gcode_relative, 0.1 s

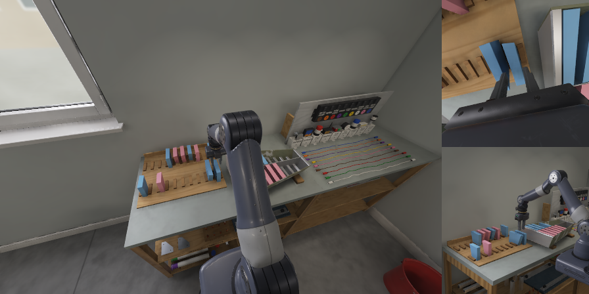R 597 3 132, 0 0 -100, 1 -100 0, 35. Base. Camera 23 131 760, 73 -20 -65, -26 -97 0

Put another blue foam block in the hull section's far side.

G91 G1 X0.2 Y-0.6 Z-8.7 A-0.1 B-0.2 C0.0 S34.5
